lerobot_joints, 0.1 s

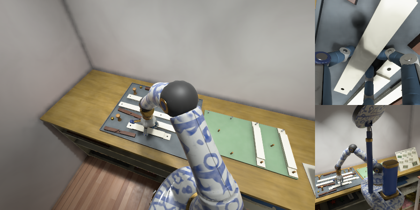R joints -47 47 1 98 -2 35 49, 383 362 22, 0 0 -100, 100 0 0, 40, tips 0 -34 146, 20 16 143, -19 16 143. Torso joints 574. Base. Camera 12 176 773, 60 21 -78, 33 -94 0
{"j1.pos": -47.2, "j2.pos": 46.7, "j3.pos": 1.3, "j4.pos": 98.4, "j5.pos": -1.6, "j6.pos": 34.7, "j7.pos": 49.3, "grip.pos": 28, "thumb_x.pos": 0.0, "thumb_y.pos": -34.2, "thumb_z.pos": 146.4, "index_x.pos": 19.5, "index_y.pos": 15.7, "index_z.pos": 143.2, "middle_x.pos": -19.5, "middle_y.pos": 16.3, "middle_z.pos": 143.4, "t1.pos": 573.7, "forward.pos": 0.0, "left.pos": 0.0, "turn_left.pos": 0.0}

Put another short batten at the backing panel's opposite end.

{"j1.pos": -47.1, "j2.pos": 46.7, "j3.pos": 1.3, "j4.pos": 98.5, "j5.pos": -1.6, "j6.pos": 34.7, "j7.pos": 49.2, "grip.pos": 17, "thumb_x.pos": 0.0, "thumb_y.pos": -12.7, "thumb_z.pos": 139.2, "index_x.pos": 12.9, "index_y.pos": 2.5, "index_z.pos": 139.4, "middle_x.pos": -12.1, "middle_y.pos": 2.2, "middle_z.pos": 139.4, "t1.pos": 573.7, "forward.pos": 0.1, "left.pos": -0.1, "turn_left.pos": 0.0}
